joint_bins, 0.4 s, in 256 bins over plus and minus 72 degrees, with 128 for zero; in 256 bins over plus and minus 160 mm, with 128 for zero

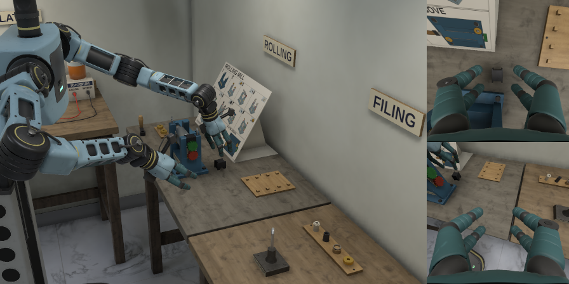R joints 25 82 -56 130 28 -28 135, 461 -217 977, 66 38 -64, 50 -87 0, 47, tips 19 -31 131, 19 32 131, -19 31 131, -19 -31 131. L joints 57 15 -66 58 -140 75 -30, 623 138 885, 29 10 -95, 33 -94 0, 50, tips 19 33 131, 19 -33 131, -19 -33 131, -19 33 131. Torso joints 789. Base. Camera 386 -1447 1681, 12 89 -44, 99 -13 0

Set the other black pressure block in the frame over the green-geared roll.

128 128 128 128 128 128 128 107 128 128 128 128 128 128 128 128 128 128 128 128 127 121 127 112 128 118 123 114 128 128 128 128 128 128 128 128 128 128 128 128 128 128 128 128
